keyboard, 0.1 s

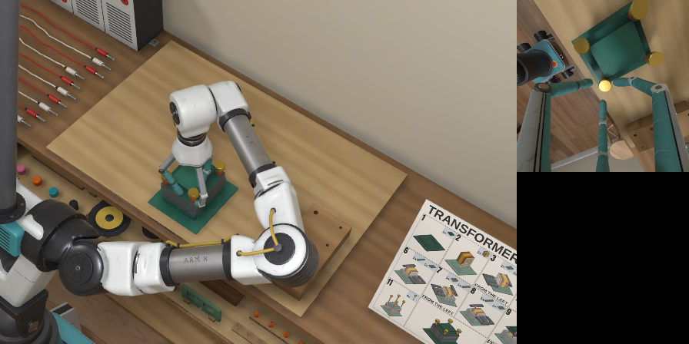R -61 1413 981, 0 100 0, 100 0 -8, 44, tips 0 -28 199, 25 14 199, -25 14 199. Base. Camera 2343, 5 80 59, 100 -6 0

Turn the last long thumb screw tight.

> a1 f3
